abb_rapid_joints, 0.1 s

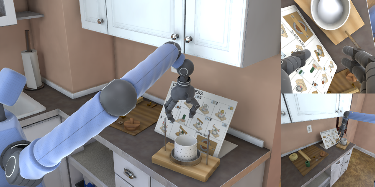R joints 148 40 -134 88 -80 46 -27, 781 -370 1127, 8 19 -98, -91 41 0, 72, tips 0 -52 177, 15 42 178, -15 43 178. Torso joints 446. Base. Camera -128 -1420 1826, 50 77 -39, 83 -56 -3
MoveAbsJ [147.8,39.9,-133.9,87.9,-79.6,46.2,-26.6], vmax, fine, tool0;
g_MoveTo 72.4;
Set_thumb [0.0,-52.2,176.8];
Set_index [15.2,42.5,178.3];
Set_middle [-15.2,42.8,178.2];
Set_torso [445.9];
Set_base [0.0,0.0,0.0];

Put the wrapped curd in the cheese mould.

MoveAbsJ [147.5,39.4,-130.8,90.0,-79.2,46.0,-22.6], vmax, fine, tool0;
g_MoveTo 50.7;
Set_thumb [0.0,-40.2,176.8];
Set_index [15.2,30.5,178.3];
Set_middle [-15.2,30.8,178.2];
